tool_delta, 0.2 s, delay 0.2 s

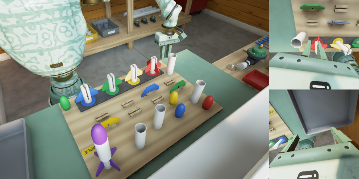R -475 371 254, 0 100 0, -90 0 -43, 110. L 157 465 696, 1 100 -5, -93 -1 -37, 21. Base. Camera 620, 1 71 70, 100 -1 0

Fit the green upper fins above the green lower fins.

R501500500 L540460517498497560500
